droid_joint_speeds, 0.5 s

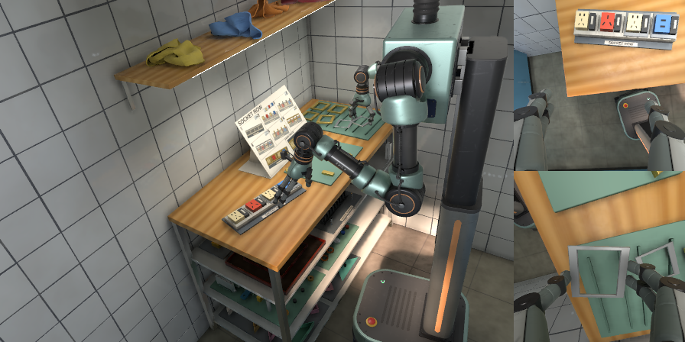R joints -16 54 90 53 -73 23, 350 -526 87, 2 -1 -100, 92 -38 2, 75, tips 0 -48 146, 12 45 146, -12 44 147. L joints -12 5 135 5 -105 72, 384 248 217, 29 0 -96, -35 -93 -11, 126, tips 0 75 145, 12 -74 147, -12 -74 147. Torso joints 885. Base. Camera -66 1160 1011, 44 -70 -56, -88 -44 -15

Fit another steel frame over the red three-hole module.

[-0.01, 0.00, 0.02, 0.00, 0.00, 0.02, 0.52, 0.000, 0.000, 0.000, 0.000, 0.000, 0.000, 0.000, 0.000, 0.000, 0.00, 0.00, 0.00, 0.00, 0.00, 0.00, 0.00, 0.000, 0.000, 0.000, 0.000, 0.000, 0.000, 0.000, 0.000, 0.000, 0.000, 0.000, 0.000, 0.000]
